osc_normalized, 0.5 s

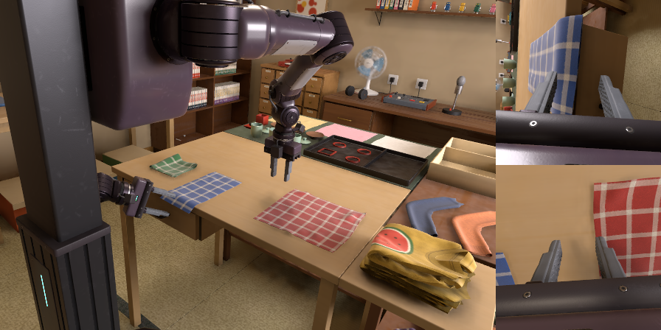R 538 -107 847, 5 1 -100, 0 -100 -1, 41. L 247 108 771, 81 -41 -42, -46 0 -89, 50. Base. Camera -388 -655 1332, 74 55 -39, 61 -79 6

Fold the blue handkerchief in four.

[-0.001, -0.002, 0.000, -0.018, -0.007, 0.000, 0.26, 0.005, -0.003, -0.004, 0.000, 0.000, 0.000, 0.08, 0.000, 0.000, 0.000]
